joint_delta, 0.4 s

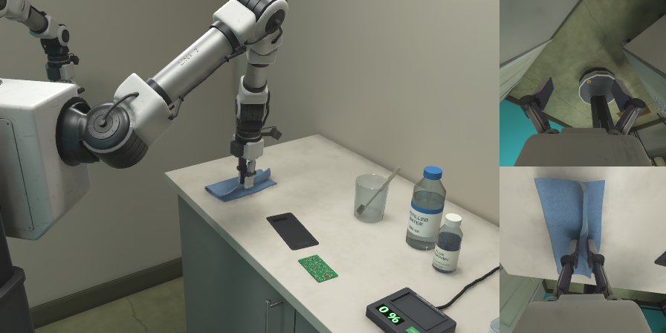R joints 136 35 113 -52 -25 61, 483 -397 29, 5 7 -100, -61 -78 -9, 14. L joints 124 0 68 0 -56 0, 680 248 131, 0 0 -100, 0 -100 0, 96. Torso joints 651. Camera -740 -697 679, 88 21 -43, 23 -97 0

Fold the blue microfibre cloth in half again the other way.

R509509507473494520516
